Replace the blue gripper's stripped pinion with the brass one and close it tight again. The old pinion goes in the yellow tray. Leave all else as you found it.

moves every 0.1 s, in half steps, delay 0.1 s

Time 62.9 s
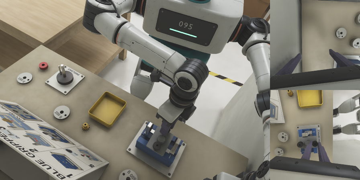C552 R544652333501600500553500585025e486585382 L573651277500600500406500534128e612610335

R498500499499396502500
R496500498497396501500
R496500498498398499500
R496500498497398501500
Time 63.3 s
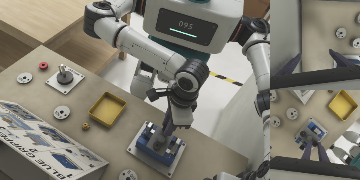C552 R544652334501600500478500597025e486589382 L573651277500600500406500534128e612610335

R496500498497398501500
R496500498497396501500
R496500498498396499500
R496500498498398499500
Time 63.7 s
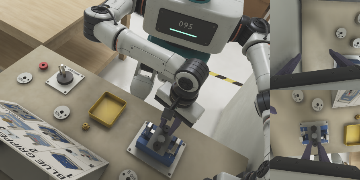C552 R544652334501600500411501545024e485591381 L573651277500600500406500534128e612610335

R499500497499398502500
R499500497498398504500
R499500497499404502500
R498496499498440499500
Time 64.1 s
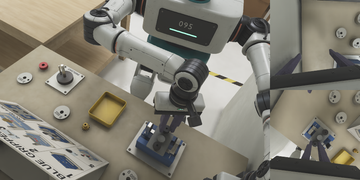C552 R544652334500600500402500479024e486593381 L573651277500600500406500534128e612610335

R499494497498480499500
hold
R501498498499500502500
hold
